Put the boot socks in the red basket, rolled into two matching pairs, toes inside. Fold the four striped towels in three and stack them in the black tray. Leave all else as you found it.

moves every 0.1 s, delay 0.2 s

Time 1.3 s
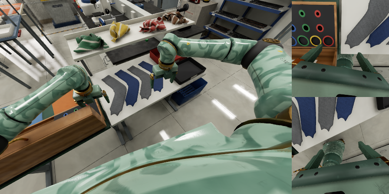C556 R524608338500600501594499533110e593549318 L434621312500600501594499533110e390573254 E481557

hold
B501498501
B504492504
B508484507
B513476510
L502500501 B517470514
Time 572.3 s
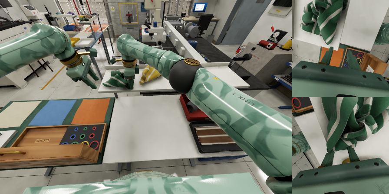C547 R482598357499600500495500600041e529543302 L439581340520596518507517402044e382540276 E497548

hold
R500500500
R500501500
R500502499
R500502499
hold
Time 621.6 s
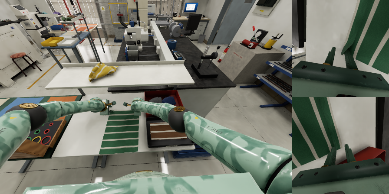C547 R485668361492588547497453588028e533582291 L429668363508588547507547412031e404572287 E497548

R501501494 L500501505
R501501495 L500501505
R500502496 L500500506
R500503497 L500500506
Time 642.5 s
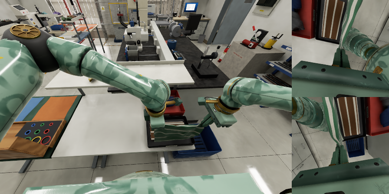C547 R569609299490599499495500600002e634544259 L513608296510599501505500400002e441525301 E497548

hold
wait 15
R500501499 L500501500
R499503499 L500504500
R499507500 L499507499
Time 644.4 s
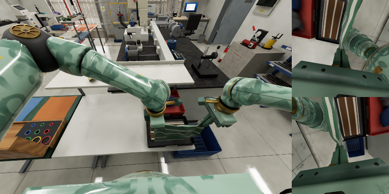C547 R569609299490599499495500600002e634544259 L513608296510599501505500400002e441525301 E497548

R499510500 L499510499
R499512500 L499512500
R499513500 L499513500
R499512500 L499512500
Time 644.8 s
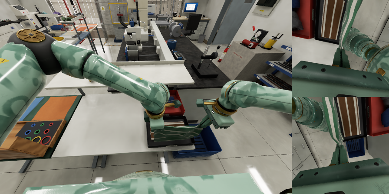C547 R569612299490599499495500600002e633545259 L513611296510599501505500400002e441527302 E497548

R499512499 L499512500
R499512500 L499512500
R499511501 L499511501
R499508504 L499508504
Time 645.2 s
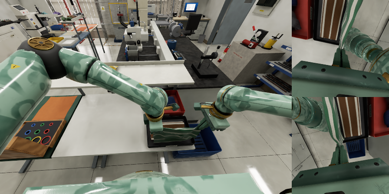C547 R569618299490599499495500600002e633547260 L513617296510599501505500400002e442531302 E497548

R499504507 L499505506
R499502508 L499502508
R499500509 L499500509
R499500510 L499500510
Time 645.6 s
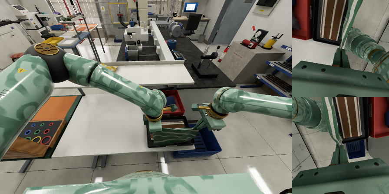C547 R568621301490599499495500600002e632548262 L512620298510599501505500400002e442534303 E497548

R499500510 L499500509
R499500510 L499500509
R500500509 L499500510
R500500509 L499501510
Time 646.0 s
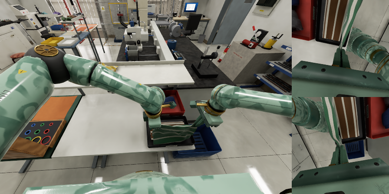C547 R568621305490599499495500600002e631549265 L512620302510599501505500400002e441535303 E497548

R499500509 L500500509
R499500510 L500500509
R499500509501500500500 L499500509
R499500509 L499500509
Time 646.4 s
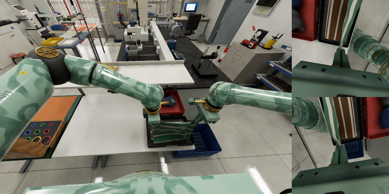C547 R568621309490599499495500600002e629549267 L512620307510599501505500400002e440536303 E497548

R499499508 L499499508
R500499506 L500500506
R500499504 L500500504
hold
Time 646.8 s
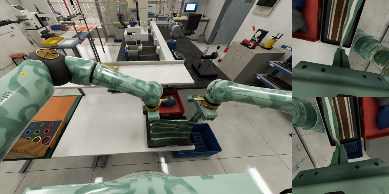C547 R568621313490599500495500600002e628550269 L512620310510599501505500400002e440537303 E497548

hold
hold
hold
hold
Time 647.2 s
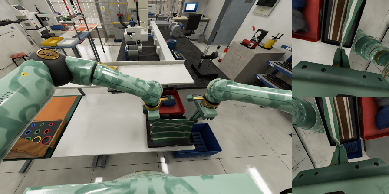C547 R568621314490599500495500600002e628550270 L512620311510599501505500400002e440537303 E497548

hold
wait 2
R499500501 L499500500
L499499501
R498500503 L498499503
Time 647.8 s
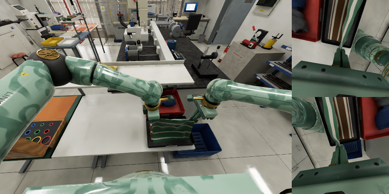C547 R568621314490599500495500600002e628550270 L512620311510599501505500400002e440537303 E497548

R498499504 L498499505
R497499505 L497500505
R497499505 L497500505
R497499505 L497499505
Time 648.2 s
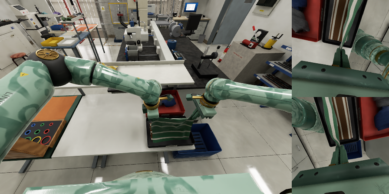C547 R567621315490599500495500600002e627550271 L511620313511599501505500400002e439537303 E497548

R498499505 L497499505
R498499503e498496504 L498499504
R499499502
hold
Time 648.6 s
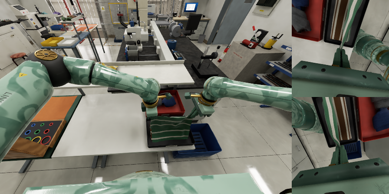C547 R566621318490599500495500600002e626550273 L510620315511599501505500400002e438538303 E497548

hold
hold
hold
hold
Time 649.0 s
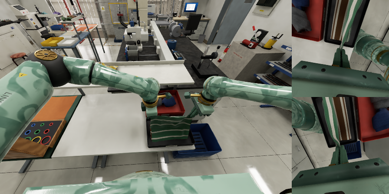C547 R566621318490599500495500600002e625549274 L510620315511599501505500400002e438538303 E497548

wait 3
R500500500 L499499501
R499500501
R499500503 L500498503
R500500504 L500497504
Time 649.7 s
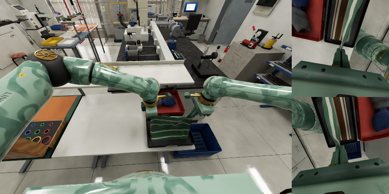C547 R566621318490599500495500600002e625549274 L510620315510599501505500400002e438538303 E497548

R500500504 L500496504
R499500503 L500496503
R499500502 L500497502
R499500502 L499498502
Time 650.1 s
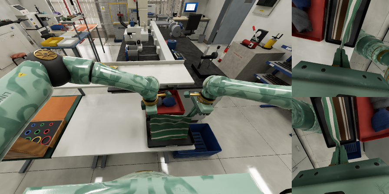C547 R566621320490599500495500600002e625549275 L510619317510599501505500400002e438537303 E497548

R500500501
hold
hold
hold
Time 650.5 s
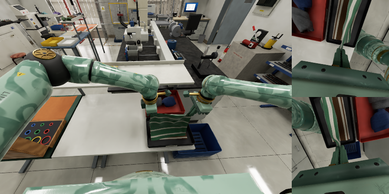C547 R566622321490599500495500600002e624550275 L509618318511599501505500400002e438537303 E497548

hold
hold
hold
hold
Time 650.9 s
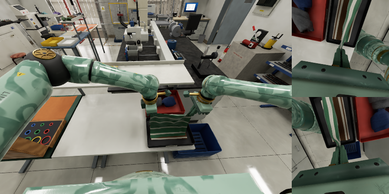C547 R566622321490599500495500600002e624550275 L509618318511599501505500400002e438537303 E497548

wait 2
R500500500 L500501500
R500502501 L501502501
R500504502 L501504502
R500505504 L500506504
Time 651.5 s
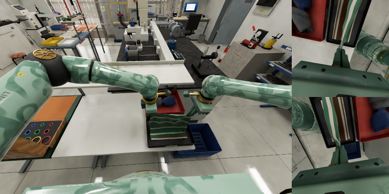C547 R566622321490599500495500600002e624550275 L510619318511599501505500400002e438537303 E497548

R501506505 L500507504
R501506505 L501507504
R500506505 L501507505e505503500
R500507505 L501508506
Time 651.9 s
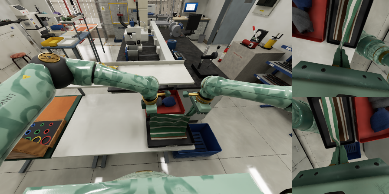C547 R566624322490600500495500600002e624551276 L510621320510599501505500400002e439539303 E497548

R501507506 L500508507
R501508507 L500509506
R500508508 L501508507
R500508508 L501508507
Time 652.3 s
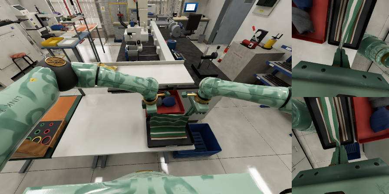C547 R566628325490600500495500600002e622552278 L510625323511599501505500400002e440542303 E497548

R501507508 L501508507
R501506507 L500508506
R501504505 L500505504
R500503503 L500503502
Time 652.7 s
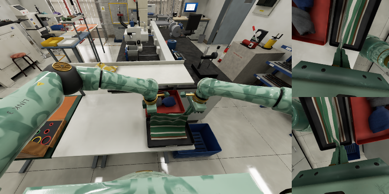C547 R567631329490600500495500600002e620554280 L511629326511599501505500400002e442546303 E497548

L500501501
R500500500
hold
hold
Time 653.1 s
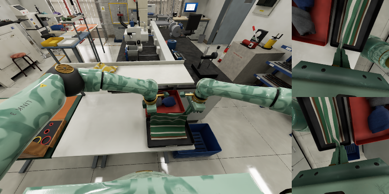C547 R567632330490600500495500600002e619555280 L511630327511599501505500400002e443547303 E497548

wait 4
R500501500 L500501500
R500503502 L500503502
R500506504 L500506504
R500508505 L500508505
R500509506 L500510506
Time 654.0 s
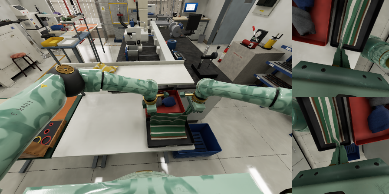C547 R567633331490600500495500600002e619556281 L511631327511599501505500400002e443548302 E497548

R500510506 L500511507
R500510506 L500510507
R500510506 L500510507
R500510506 L500511506
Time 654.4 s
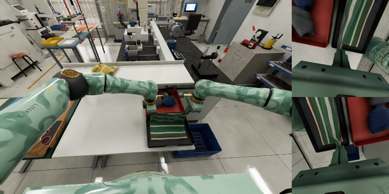C547 R567637333490600500495500600002e617557282 L511635330511599501505500400002e445552302 E497548

R500511505502500501500 L500511505501500500500
R500511503504501501500 L500512503503500501500
R500511501505501500500 L501512501505500500500
R500512500505500500500 L501512500506500500500
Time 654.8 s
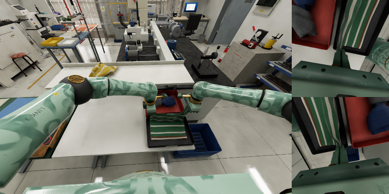C547 R567642335490599500495499600002e615560283 L511640333511599501505500400002e447556301 E497548

R500512500506500500500 L500512500506500500500
R500511499507501500500 L500512499507500501500
R500510497507501501500 L500511497507499501500
R501509494508501501500 L500509494508499501500e503496501
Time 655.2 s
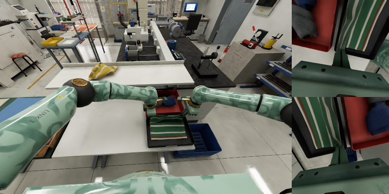C547 R567648336490599509496490599002e616563281 L511646333510599510505509401002e448558300 E497548

R501508493509500500500 L501508493509500500500
R500508492509500500500 L500508492509500500500
R500508492509501501500 L500508492509500500500e500504499
R500508492510501501500 L500508492509500501500e500508498
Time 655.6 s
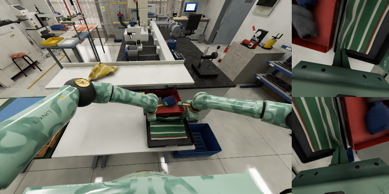C547 R567651334489598519496480598002e618565278 L511649331509598520506520402002e448557301 E497548

R501507492510501500500 L500508492509499501500e500511497
R500507492508500500500 L501508492509499501500e500512497
R500507491507500501500 L501507491508500500500e499513497
R501507491507500501500 L500507491507500500500e498514496
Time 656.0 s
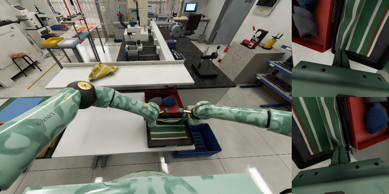C547 R568655331489594532497467594002e621567272 L511653328508594532506532405002e448560300 E497548

R501506491506501500500 L500506491506500500500e499513496
R500507490505501500500 L500507490505499501500
R500507490505500500500 L500507490505499501500
R501507490505500500500 L501507490505500500500
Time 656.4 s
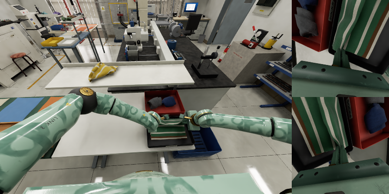C547 R568657327488590541498458591002e623570268 L512656324508590542506542409002e448565298 E497548

R501507490505501500500 L501507489505500500500e499515494
R500506490505501500500 L500506490505500501500e498518493
R500505491505500500500 L500506492505500501500e498516493
R500504494504500500500 L500505494504500500500
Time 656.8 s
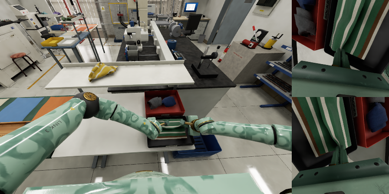C547 R568661323489587548498451587002e624573263 L512660320507587549507549413002e448572296 E497548

R500502496 L500503496
R500501498 L500501498501500500500
hold
hold
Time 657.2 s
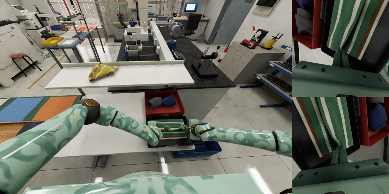C547 R568662320489585552498447585002e624574261 L512661318506585553506553415002e448575295 E497548

hold
R500500499501500500500 L500500499
R500501498 L500500498501500500500
R500502496502500500500 L500501496502500500500
R500502495503500500500 L500503495503500500500
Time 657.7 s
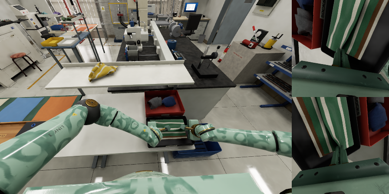C547 R568663320489584552498447585002e625574261 L512662317506585553506553415002e449575294 E497548

R500503494504500500500 L500504494503499500500
R500503494504500501500 L501503494504499500500
R500503494503500501500 L501503494504500500500
R501503494503501500500 L500503493503500501500e499511494
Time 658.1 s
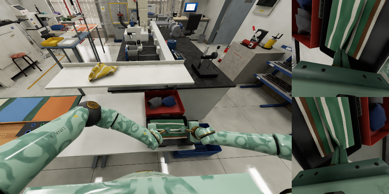C547 R568664318489582555498444583003e625576259 L512663316506583556507555417002e449577293 E497548

R501503495 L500503494502500501500e497513493
R500503495502500500500 L500503495502500500500e497512493
R500502496502500500500 L500503496502500500500
R500502495502500500500 L500502496502500500500
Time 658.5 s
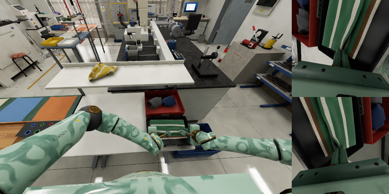C547 R568665316489580559499441581003e625577257 L512664313505580559506559420002e449581291 E497548

L500501497
R500501498501500500500 L500501498501500500500
hold
hold
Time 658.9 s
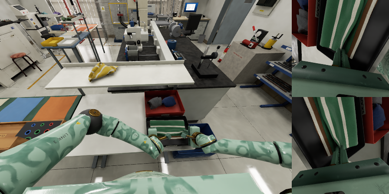C547 R568666314489579561499439579003e625578256 L512665312505579561507561421002e449584289 E497548

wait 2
R500499499 L500500499
L500500498
R500500498 L500499497
R500500497 L500499497
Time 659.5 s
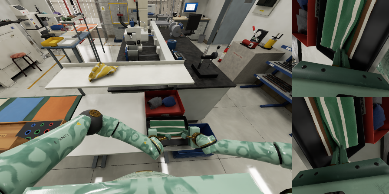C547 R568666314489578561499439579003e625578255 L512665311505579562507561421002e449584289 E497548

R500499497
R500499498 L500500498
hold
hold
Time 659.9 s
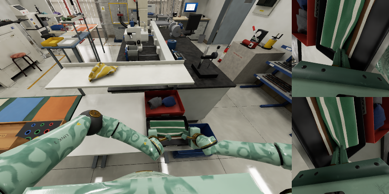C547 R568666313489578561499439579003e625578255 L512665310505579562507561421002e449585289 E497548

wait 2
R500498499500500500510 L500498499500500500510
R500496498500500500520 L500496498500500500520
R501494498 L499494498
R501493497500500500523 L499493497500500500503
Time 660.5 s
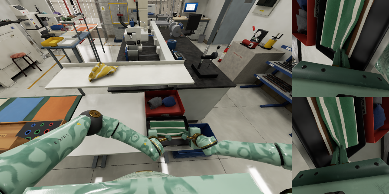C547 R568666312489579561499439579003e625578254 L513665310505579561507561421022e449584289 E497548

R501490494e504492500 L499490495
R501486492500500500526 L499486492
R502481489 L499481489
R502479488 L499479488
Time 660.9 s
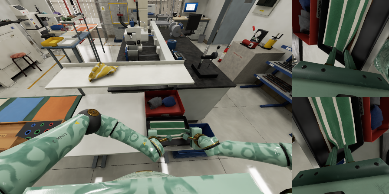C547 R569662311489579561499439579029e627576254 L512661308505579561506561421025e448584290 E497548

R502486492 L499486492
R500495497 L500495497501500500503
L500500500
hold
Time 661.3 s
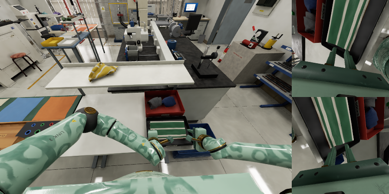C547 R570656307489579561499439579029e630571252 L512655304505579561507561421027e446583291 E497548

hold
hold
R500498500 L500498500499500500500
R501496500498500500500 L500496500498500500500
R501492500496500500500 L499492499496500500500
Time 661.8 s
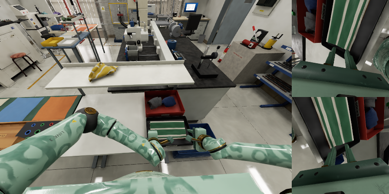C547 R569656307489579561499439579029e630571252 L512655304505579562506561421028e446583291 E497548

R501488499495500500500 L499489499495500500500e496489507
R500486499494499500500 L499486499494500499500
R501485499494499500503 L499485499493500499503
R501485500494499500500 L498485500493501499500
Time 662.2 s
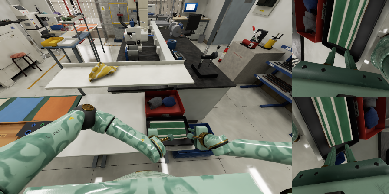C547 R570651307489583555499445583029e631567252 L512650304506583556507556417028e444579293 E497548

R502484500493499501504 L498484500494501498500
R503483501493499503500 L497483501494501497500
R503483502493498504500 L496483501493501495500
R504483502493498504500 L496482502493502494500
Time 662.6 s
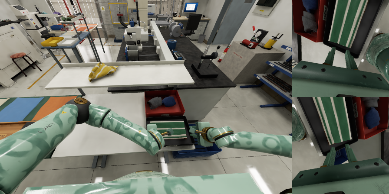C547 R571645307486587547499453588033e633561252 L511644304509587548507547412031e439574296 E497548

R504482502493498505503 L496482502494502495504
R503482501493498505500 L496483502494502495500
R503484501494499504500 L496484502494501495500
R502488501496499503500 L497488501496501496500
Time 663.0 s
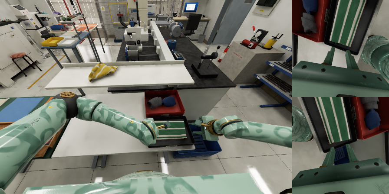C547 R572638308480590538499461592036e635556250 L509637305516590540508539408035e433569297 E497548

R501492501497499502500 L498493501498501498500
R501496501 L499497500
L499499500499500500500
hold
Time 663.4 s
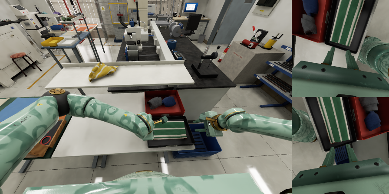C547 R573634308476591532499466594036e636552249 L508633305521591535508534406035e427566298 E497548

L500499500
hold
hold
L496497501
L490493503
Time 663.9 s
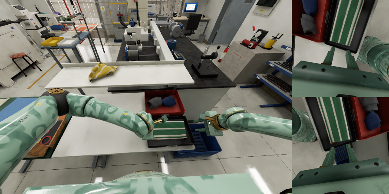C547 R573634309476591532499466594036e636552249 L508633305521592534508533406035e427566298 E497548

L481487506
L474482508500500499500
L469478510
L468477510500500499503
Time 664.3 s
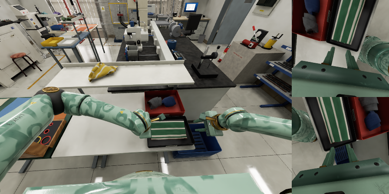C547 R573634309476591532499467594036e636552249 L504630307521592534508533406035e422563297 E497548

L467476511
L468477511
L467477510500500500500
L467477510
